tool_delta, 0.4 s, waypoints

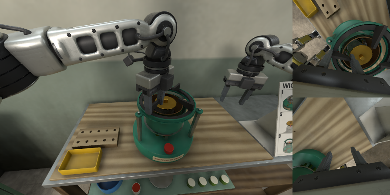R 360 276 375, 0 100 0, 94 0 -35, 60. L 27 226 277, 0 100 1, 65 -1 76, 53. Base. Camera 459, 0 58 82, 100 0 0

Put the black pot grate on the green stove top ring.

R500500500 L499500497500500500515 B500500500
